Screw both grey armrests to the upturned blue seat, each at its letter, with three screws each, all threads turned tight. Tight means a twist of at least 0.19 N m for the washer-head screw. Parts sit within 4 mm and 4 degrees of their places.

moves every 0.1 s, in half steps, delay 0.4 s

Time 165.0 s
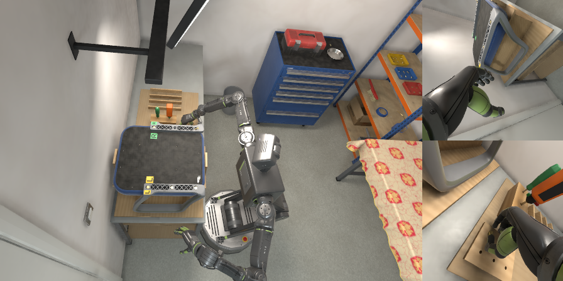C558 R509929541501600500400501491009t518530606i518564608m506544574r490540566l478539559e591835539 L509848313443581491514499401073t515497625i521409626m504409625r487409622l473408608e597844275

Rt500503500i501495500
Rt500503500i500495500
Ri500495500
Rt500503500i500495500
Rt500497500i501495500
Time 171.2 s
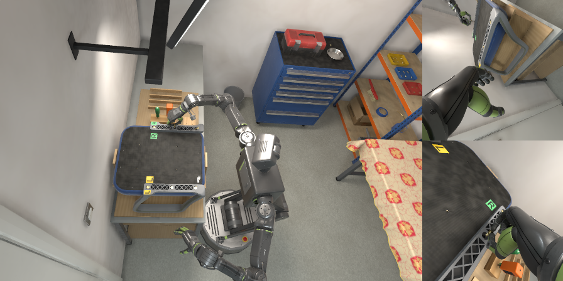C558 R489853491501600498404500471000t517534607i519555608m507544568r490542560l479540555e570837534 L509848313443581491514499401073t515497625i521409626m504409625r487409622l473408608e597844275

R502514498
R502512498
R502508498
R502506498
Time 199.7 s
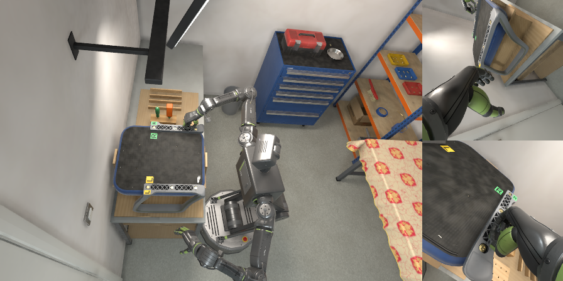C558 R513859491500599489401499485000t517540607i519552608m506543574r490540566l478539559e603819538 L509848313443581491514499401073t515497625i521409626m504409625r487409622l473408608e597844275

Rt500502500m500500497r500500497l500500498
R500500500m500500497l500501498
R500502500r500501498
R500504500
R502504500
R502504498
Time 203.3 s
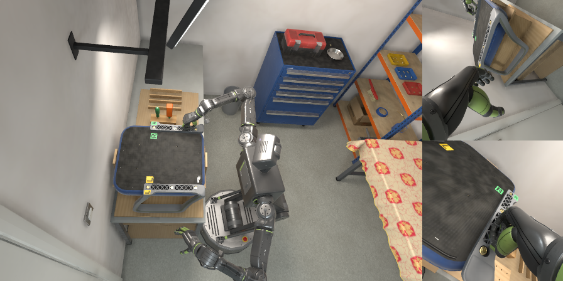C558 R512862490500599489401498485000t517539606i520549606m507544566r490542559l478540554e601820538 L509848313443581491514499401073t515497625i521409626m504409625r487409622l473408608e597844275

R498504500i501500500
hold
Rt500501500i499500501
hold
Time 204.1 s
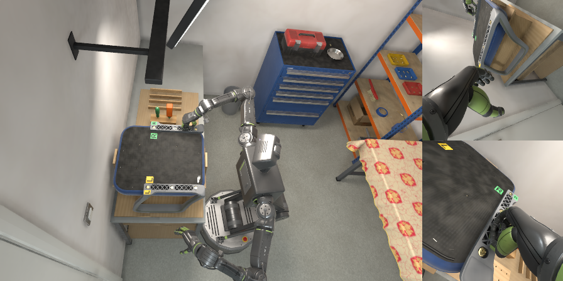C558 R511862491500599489401498485000t517539605i520550606m507544568r490541560l479540555e600821538 L509848313443581491514499401073t515497625i521409626m504409625r487409622l473408608e597844275

R500506500i500499500m500500499
R500508498
Rt501504499i500498500r500500499
R498508500t501504499i500498500
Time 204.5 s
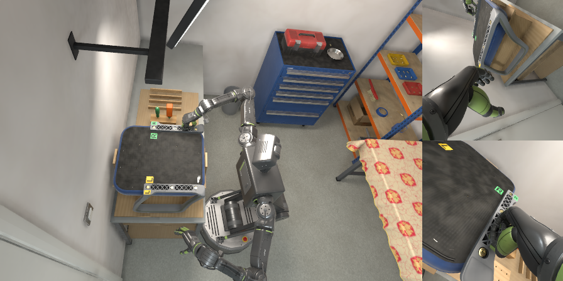C558 R511862491500599489401498485000t517539606i520550606m507544568r490541560l479540555e600821538 L509848313443581491514499401073t515497625i521409626m504409625r487409622l473408608e597844275

hold
R498508500
R496508500
hold
hold
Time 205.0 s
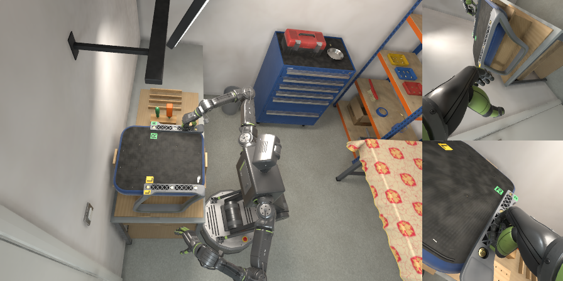C558 R511862490500599489401498485000t517538606i520549606m507544567r490542559l479540554e600821538 L509848313443581491514499401073t515497625i521409626m504409625r487409622l473408608e597844275

hold
hold
hold
hold
R496508502
R494508501
hold
R494508499
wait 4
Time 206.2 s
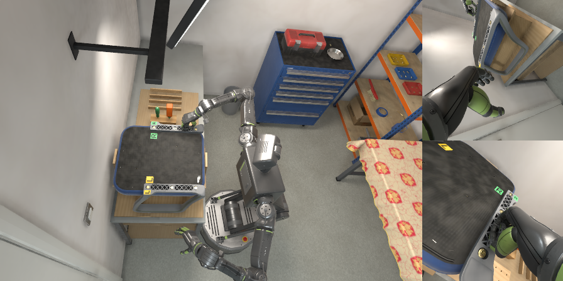C558 R510862490500599489401498485000t517538606i520549606m507544567r490542559l479540554e599821538 L509848313443581491514499401073t515497625i521409626m504409625r487409622l473408608e597844275

hold
hold
R494508501
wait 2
R498506500
R502504500
R502500500
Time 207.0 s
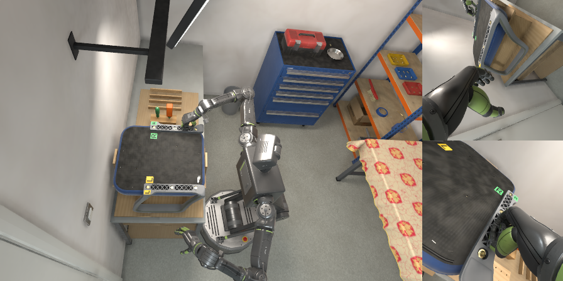C558 R510862490500599488401498485000t517537606i520549606m507544567r490542559l479540554e599821538 L509848313443581491514499401073t515497625i521409626m504409625r487409622l473408608e597844275

R502496500
R502490500
R502482500
R502480500
R500484500
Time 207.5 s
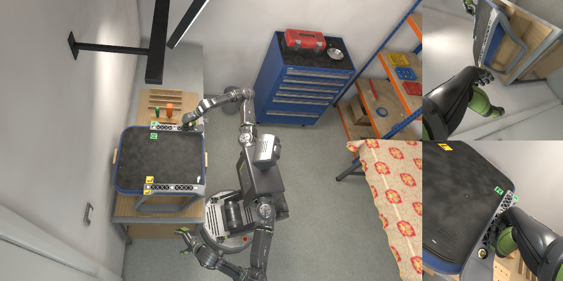C558 R510862490500599489401498485000t517538606i520549607m507544567r490542559l479540554e599821538 L509848313443581491514499401073t515497625i521409626m504409625r487409622l473408608e597844275

hold
hold
hold
Rt500502499i500499499
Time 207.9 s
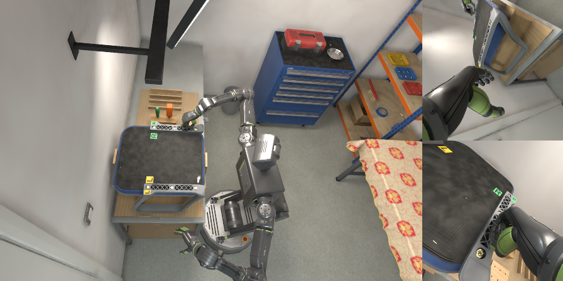C558 R510859491500599489401499485000t517539606i520550607m507544567r490542559l479540554e599821538 L509848313443581491514499401073t515497625i521409626m504409625r487409622l473408608e597844275

Rm500500501r500500501
Rl500500501
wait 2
R499476506t500501499i500500499m500500501r500500501
R493456515t500497500i499505500m500500502r500500502l501499502
R476462542504502500500t501492502i499511501l501499504
R462484569504504498500t500491501i498512501m500500502r500500502
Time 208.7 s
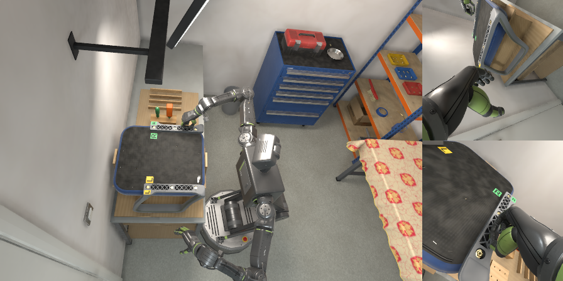C558 R510858491500599489401499485000t517539606i519551607m507544567r490542560l478540555e599822538 L509848313443581491514499401073t515497625i521409626m504409625r487409622l473408608e597844275

R454496584504506498500t500494500m500500502r500500502l500499502
R452500588506506501500m499500505r500500502l500500502
R452500588506506501500r500500502
R452500588506506501500m500500502
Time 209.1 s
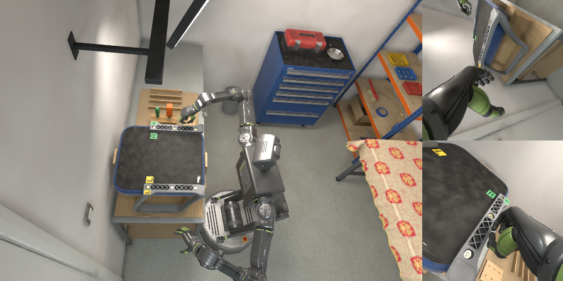C558 R507852497500600490401499485002t518534607i518558608m507544569r490541562l479539557e596823538 L509848313443581491514499401073t515497625i521409626m504409625r487409622l473408608e597844275

R452498588506506501500m500500501r500499501
R452498588508506501500r500499501
R452500586506506501500
R452506584506504501500
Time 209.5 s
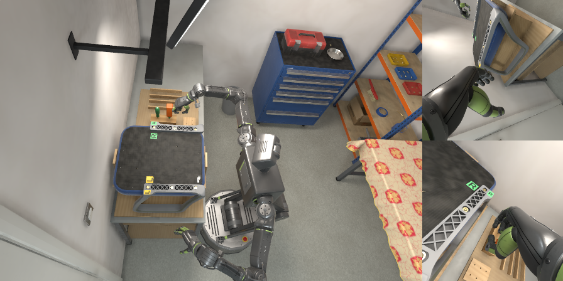C558 R496852516501600493401500490009t517530607i517564608m506544574r490541565l479539560e590828539 L509848313443581491514499401073t515497625i521409626m504409625r487409622l473408608e597844275

R457520576506504501500
R462538565506504501500
R474556548506504501500
R485564531
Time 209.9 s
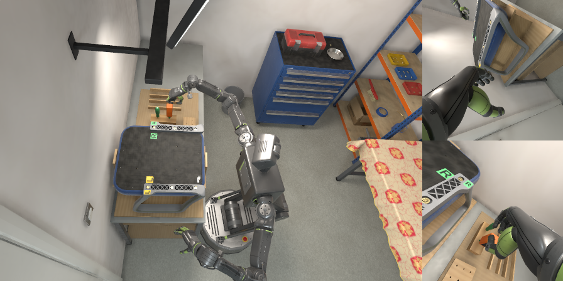C558 R486852535500600496400500494009t517530607i517564608m506543574r490540566l479539560e577839536 L509848313443581491514499401073t515497625i521409626m504409625r487409622l473408608e597844275

R495558514
R502544504
R502522500
hold
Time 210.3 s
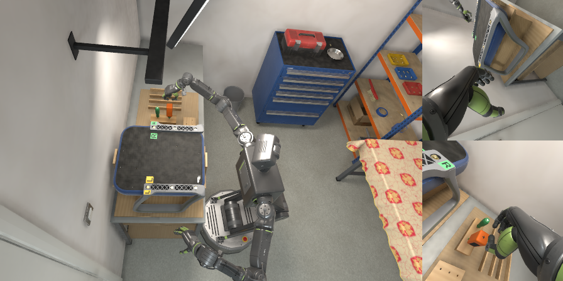C558 R478862548501600499400501496009t517530607i517564608m506543574r490540566l479539560e567844532 L508848313443581491514499401073t515497625i521409626m504409625r487409622l473408608e597844275

hold
hold
hold
hold
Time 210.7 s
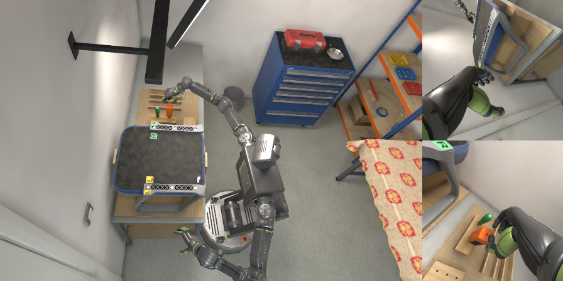C558 R478871550500600500400500496009t517530607i517564608m506543574r490540566l479539560e569846533 L509848313443581491514498401073t515497625i521409626m504409625r487409622l473408608e597844275

R504494498
hold
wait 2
Rt500499501i500501502m500500501
Rt501493509i499509511m500501512r500500504l501499501
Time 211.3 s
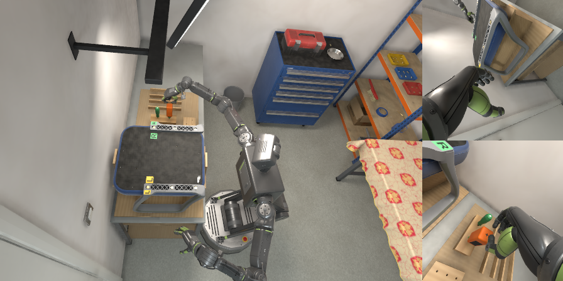C558 R478870549500600500400500496009t517530607i517564608m506543574r490540566l479539560e569846533 L509848313443581491514499401073t515497625i521409626m504409625r487409622l473408608e597844275

Rt501478517i498523517m499510532r499501525l502497513
Rt500469516i501534513m497538547r497525550l499509537
Rt498467508i503528505m498559537r495552551l493540546
Ri504513499m499552517r498563528l492567527
Rt498489498i504506498r500543506l495551507
Rm500510499l499527494
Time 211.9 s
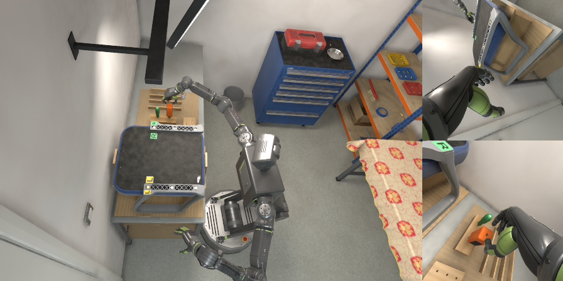C558 R478870549500600500400500496033t518516620i516582624m505547598r490539582l480536568e569846533 L509848313443581491514499401073t515497625i521409626m504409625r487409622l473408608e597844275

Ri501506498r501507499l500509496
hold
hold
R502506496502502500500t500512501i500494500m500491500r500492500l500493503
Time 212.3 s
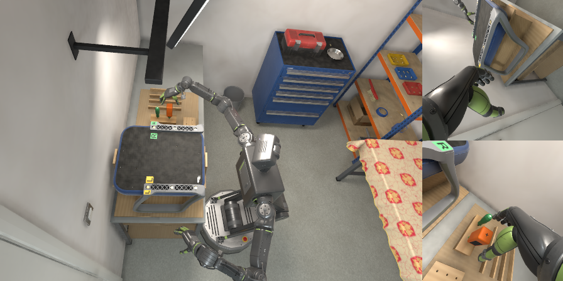C558 R478870549500600500400500496096t516489623i520600626m504605625r487603622l472598605e569846533 L509848313443581491514499401073t515497625i521409626m504409625r487409622l473408608e597844275

R502514496t500516501i500490500m500488500r500488500l500492504
R500516496500502500500t500514501i500489500m500488500r500489500
R500516498t499512500i500490500m500488500r500489500l500493503
R500520498500502500500t499506500i500489500m500488500r500489500l501488503
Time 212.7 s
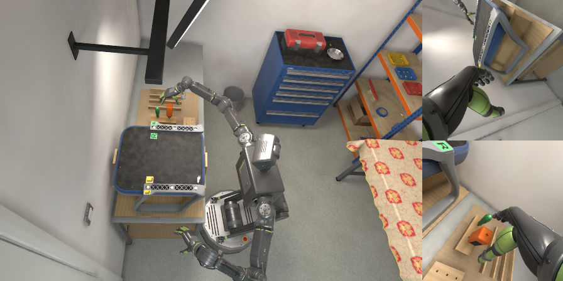C558 R478870549500600500400500496096t515488623i521603625m504606625r488607622l472604602e569846533 L509848313443581491514499401073t515497625i521409626m504409625r487409622l473408608e597844275

R500520498500504500500t500506500i500496500m500490500r500489500
R502522498t500504500i500496500m500495500r500496500
R502524498t500504500m501500500r500497500
R502526498t501515499i500492500m500498500
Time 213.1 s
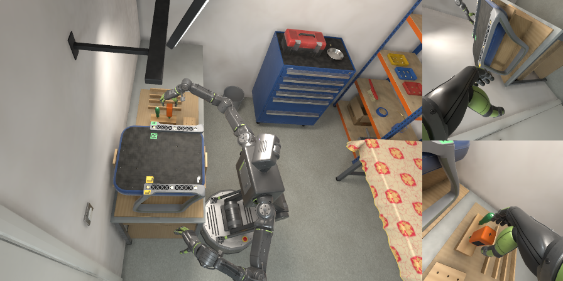C558 R477875549500600500400500498067t515507625i521589626m504590625r488591622l472593607e571846533 L509848313443581491514499401073t515497625i521409626m504409625r487409622l473408608e597844275

R502526498t500504500i500498500
R502526498t500497500m500499500
R502526498e506498503
R502526500
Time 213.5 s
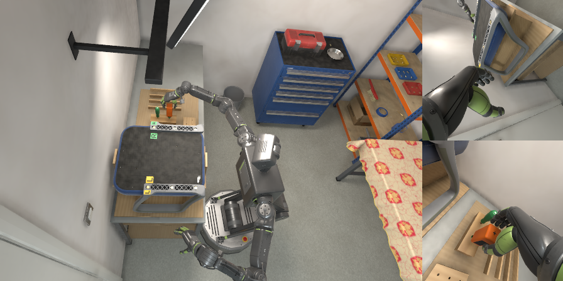C558 R477880549500600500400500499056t515512624i521583626m504583625r488584622l473585609e572847534 L509848313443581491514499401073t515497625i521409626m504409625r487409622l473408608e597844275

R504524500
R504514498
hold
hold
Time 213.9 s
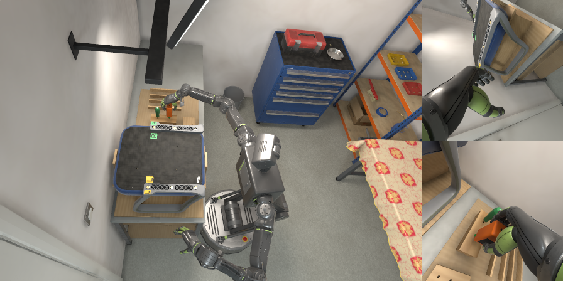C558 R477886549501600500400501499054t515513624i521581626m504582625r488583622l473585609e573848534 L508848313443581491514499401073t515497625i521409626m504409625r487409622l473408608e597844275

Rt500505500i500495500m500495500r500495500l500494500
hold
Ri500495500m500495500r500495500l500495500
Rt500504500i500494500m500495500r500494500l500495500
Rt500504500i500494500m500495500l500495500
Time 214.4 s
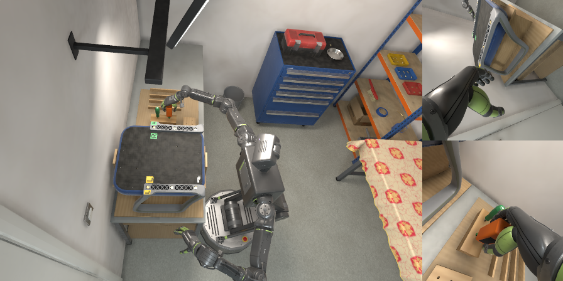C558 R477889549500600500400500499054t515512624i521581626m504582625r488583622l473585609e574848534 L509848313443581491514499401073t515497625i521409626m504409625r487409622l473408608e597844275

Rt500504500i500499500m500495500r500494500l500495500
Rt500499500m500495500r500494500l500495500
Rt501509498i500493498m500498499r500494500l500495500
Rt502527493i500484496m500494498r500496499
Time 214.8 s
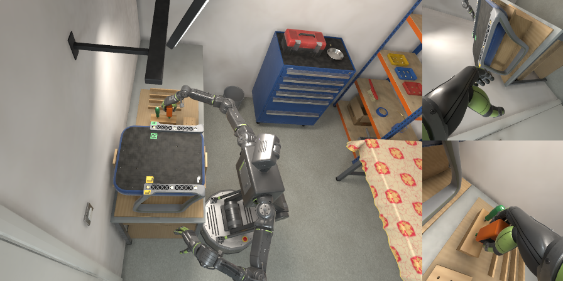C558 R477889549500600500400500499042t515518624i521574626m504575625r488575622l473577609e574848534 L508848313443581491514499401073t515497625i521409626m504409625r487409622l473408608e597844275

Rt503534489i500481495m500492497r500494498
Rt502532490
Rt502532490i499481495m500491497l500498500
Rt502533489i499480495m500490497
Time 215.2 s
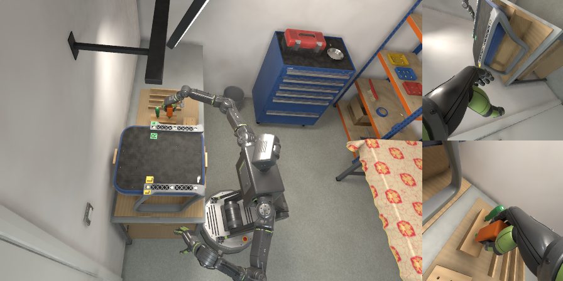C558 R477889549500600500400500499038t515519624i521572625m504573625r488570622l473570609e574848534 L508848313443581491514499401073t515497625i521409626m504409625r487409622l473408608e597844275

hold
Rt502534488i500479494
Rt502535488
Rt502536487i500478494
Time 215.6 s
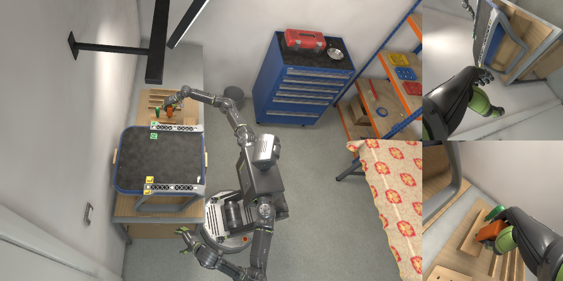C558 R477889549500600500400500499036t516521624i521572625m504572625r487570622l473569609e574848534 L509848313443581491514498401073t515497625i521409626m504409625r487409622l473408608e597844275

Rt502537487m501489497
R502486498t502538486i499477494e500490500 L502488498e500490500
R502470498i499477493r501494498e500474500 L502472498e500474500
R502450500t503541484i499475492m500487496e500460500 L502456498e498462500
R504442500t503543481i499474491e498458500 L504448498e494458501
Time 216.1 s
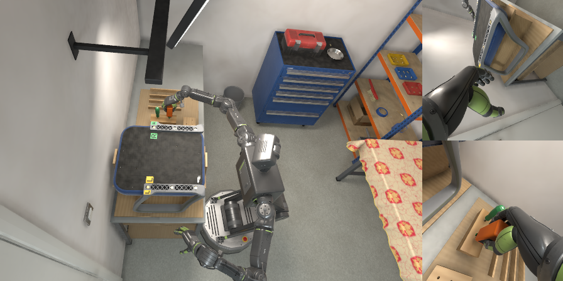C558 R477889549500600500400500499036t516521624i521572625m504572625r487570622l473568609e574848534 L509848313443581491514498401073t515497625i521409626m504409625r487409622l473408608e597844275

R502444498m500487495e498458500 L504450498e496458502
R502452498e498462500 L504460498e498462500
R502462498e500468500 L502468496e500468500
R502474498e500472500 L502476496e504472500
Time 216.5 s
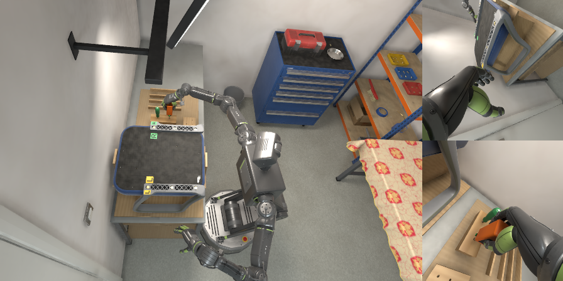C558 R477883549500600500400500499036t516521624i522572626m504572625r487569622l473568609e574843534 L508841314443581491514498401073t515497625i521409626m504409625r487409622l473408608e597840275

Re500480498 Le506480501
L504498498
hold
hold
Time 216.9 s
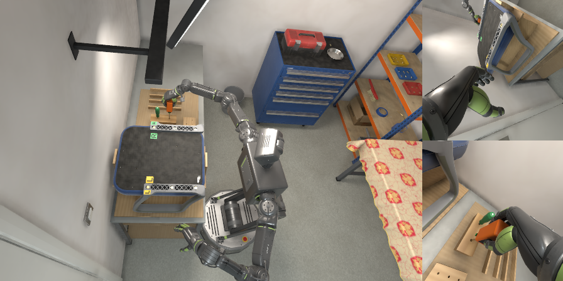C558 R477874549500600500400500499036t516522624i522572626m504572625r487570622l473568609e574835534 L508833313443581491514499401073t515497625i521409626m504409625r487409622l473408608e596831275

hold
R504464498
R502436496
R502412496
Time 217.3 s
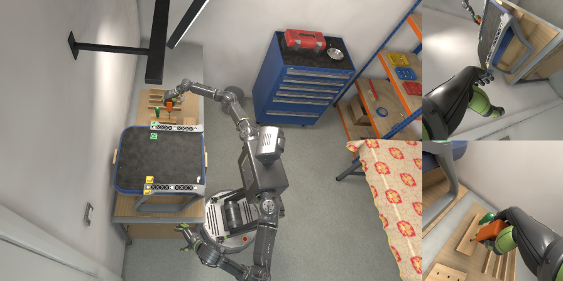C558 R477874549501600500400501499036t516522624i522572626m504572625r487569622l473568609e574832534 L508833313443582491514498401073t515497625i521409626m504409625r487409622l473408608e597829275

R502400496
R502392496
R500390496502500500500
R502388496
